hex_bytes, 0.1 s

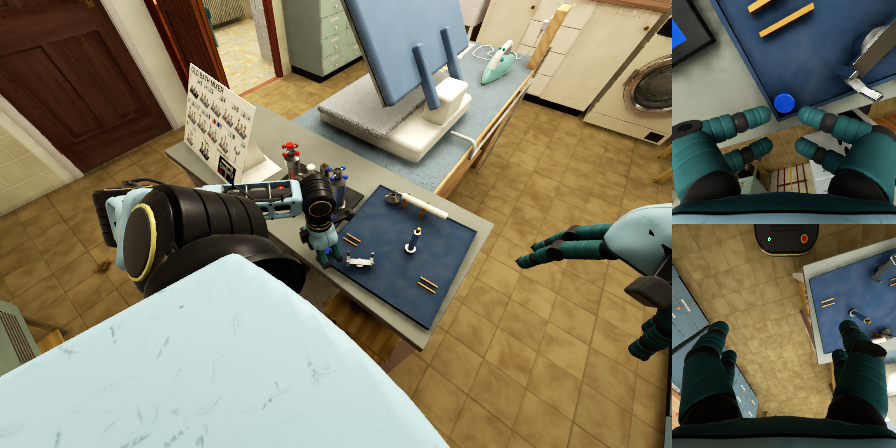R 302 301 121, 0 100 0, -59 0 81, 112, tips 19 -66 131, 19 66 131, -19 66 131, -19 -66 131. L -37 604 351, 0 100 0, 50 0 -87, 23, tips 19 20 109, 19 -19 109, -19 -19 109, -19 19 109. Base. Head 54 53. Camera 633, 0 80 59, 100 0 0

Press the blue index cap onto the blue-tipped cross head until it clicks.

80080080080080080000080080080080080080080080080080080080080080082F800800800CB0800800800800800800800800800800800800800800800800800
